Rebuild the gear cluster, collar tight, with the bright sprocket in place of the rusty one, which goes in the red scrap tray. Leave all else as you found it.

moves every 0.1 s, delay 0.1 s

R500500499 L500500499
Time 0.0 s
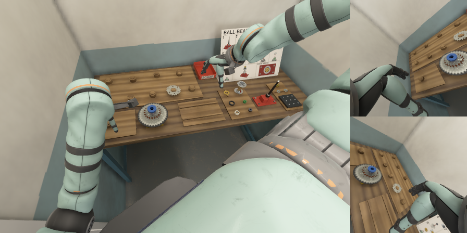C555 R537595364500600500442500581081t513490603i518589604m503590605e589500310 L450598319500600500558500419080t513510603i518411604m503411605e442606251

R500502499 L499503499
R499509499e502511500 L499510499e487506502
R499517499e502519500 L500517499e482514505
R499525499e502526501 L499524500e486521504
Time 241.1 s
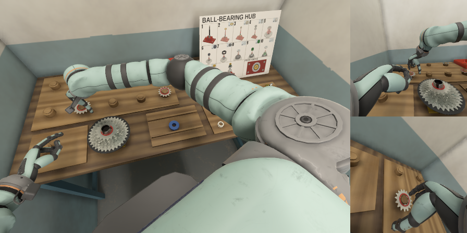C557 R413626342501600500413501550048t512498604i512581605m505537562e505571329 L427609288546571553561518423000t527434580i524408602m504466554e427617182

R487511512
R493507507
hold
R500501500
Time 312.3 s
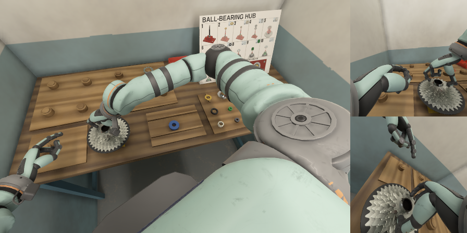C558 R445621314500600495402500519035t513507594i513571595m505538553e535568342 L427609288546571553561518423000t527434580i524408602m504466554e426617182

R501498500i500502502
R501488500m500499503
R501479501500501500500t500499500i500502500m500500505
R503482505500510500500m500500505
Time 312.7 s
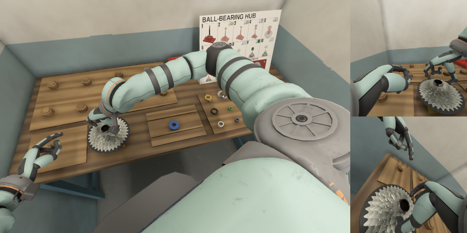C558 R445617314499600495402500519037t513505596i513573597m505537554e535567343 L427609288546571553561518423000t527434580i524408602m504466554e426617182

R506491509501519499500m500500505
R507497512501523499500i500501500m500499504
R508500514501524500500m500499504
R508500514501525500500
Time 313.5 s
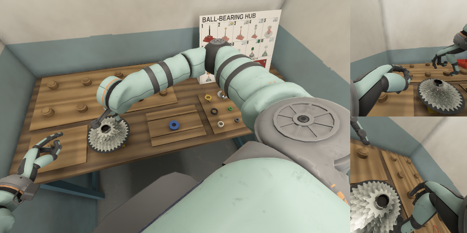C558 R451614325499600498435501576038t513505596i513574597m505536562e533565343 L427609288546571553561518423000t527434580i524408602m504466554e426617182

R508501513501525499500e490495499
R508502513501524499500e489494499
R509502515501523499500
R514506526501515500500
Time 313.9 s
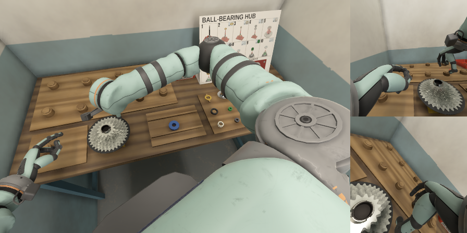C557 R454614332500600500467500594038t513505596i513574597m505536562e529563343 L427609288546571553561518423000t527434580i524408602m504466554e426617182

R520510539501507500500
R524514545
R524515546500500500500
R524516546
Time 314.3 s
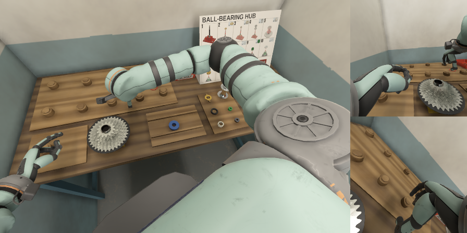C558 R463619349500600500477500597038t513505596i513574597m505536562e538564344 L427609288546571553561518423000t527434580i524408602m504466554e426617182

R524516546
R524515546
R524515544
R521513539e514498499
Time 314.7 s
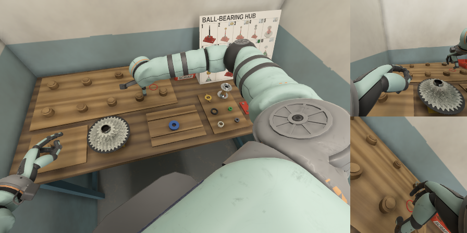C558 R473626370500600500477500597038t513505596i513574597m505536562e550565344 L427609288546571553561518423000t527434580i524408602m504466554e426617182

R518511533e509498500
R513508524
R509505516
R504502507
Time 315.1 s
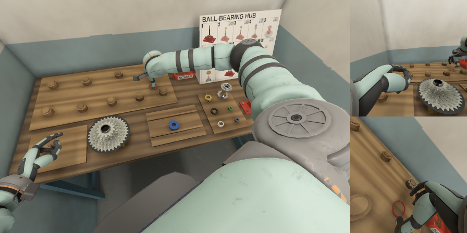C558 R480630383500600500477500597038t513505596i513574597m505536562e555564344 L427608288546571553561518423000t527434580i524408602m504466554e426617182

R502501501
hold
hold
R500504499t500502497i500497497
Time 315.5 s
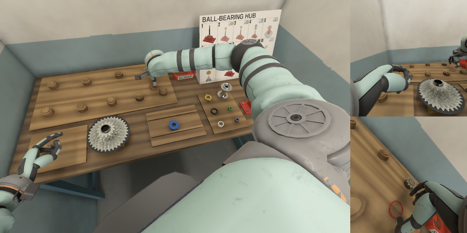C558 R481631384500600500477500597038t513505596i513574597m505536562e555564344 L427608288546571553561518423000t527434580i524408602m504466554e426617182

R500508499t500505495i500495495
R500508499i500495495
R500507499t500503498i500499499
R500507499t500504500i501496499m500500499
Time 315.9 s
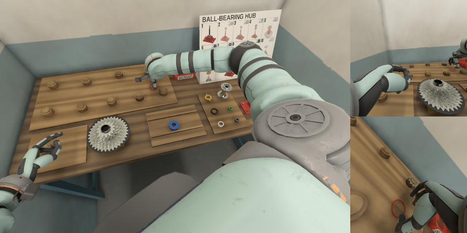C558 R481634384500600500477500597031t513509592i513569592m505536562e555566343 L427608288546571553561518423000t527434580i524408602m504466554e426617182

R500507499t500501499i500499499m500501500
R500506499t500503500i500497499m500500499
R501505499t500499499i500501499m500500501
R501503499
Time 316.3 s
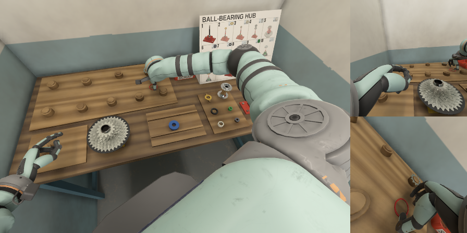C558 R480637384500600500477500597028t513512591i513567591m505537562e554568343 L427608288546571553561518423000t527434580i524408602m504466554e426617182

Ri500501500
hold
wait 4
R500503498
R500505497
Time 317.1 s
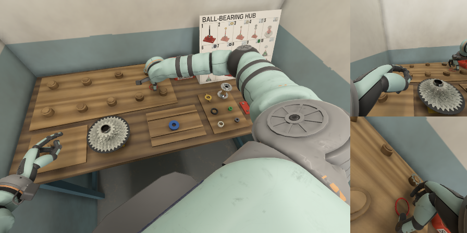C558 R480638384500600500477500597029t513510591i513568591m505536563e554568343 L427608288546571553561518423000t527434580i524408602m504466554e426617182

R501506498
R501505499
R500504499
R500503499
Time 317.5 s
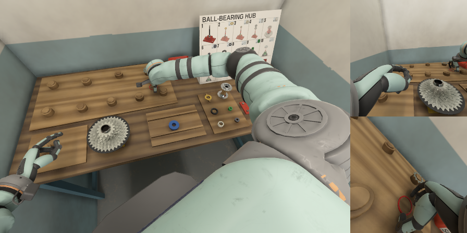C558 R481640384500600500477500597029t513510591i513568591m505536563e553569342 L427608288546571553561518423000t527434580i524408602m504466554e426617182

R500503499
R500502499
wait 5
R501501499t499500500
R501502500
hold
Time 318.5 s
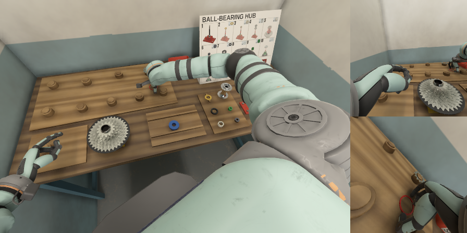C558 R480641384500600500477500597029t513510591i513568591m505536563e553570342 L427608288546571553561518423000t527434580i524408602m504466554e426617182

Rt499501500
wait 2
Rt500505500i500495500
Rt501505500
Rt501505500
Ri500495500
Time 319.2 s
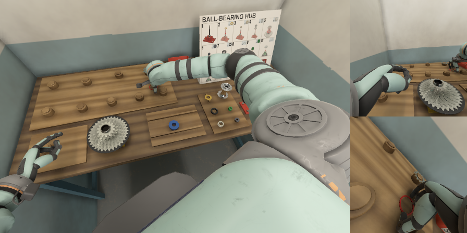C558 R480641384500600500477500597025t512513591i513565591m505536563e553570342 L427608288546571553561518423000t527434580i524408602m504466554e426617182

Rt500498500i500499500
Rt500501500i500497500m500500499
Rt500502499i500497499m500500497
Rt500504499i500496499
Rm500500497
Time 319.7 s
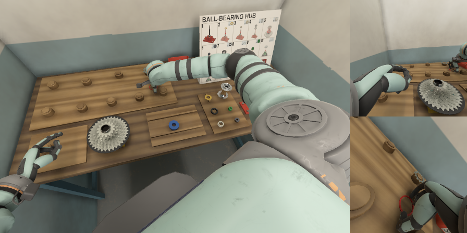C558 R480641384500600500477500597023t513514590i514563591m505537561e553570342 L427608288546571553561518423000t527434580i524408602m504466554e426617182

Rm500500497
hold
Rm500500498
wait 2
R501501499
R501500499
hold
R500499499
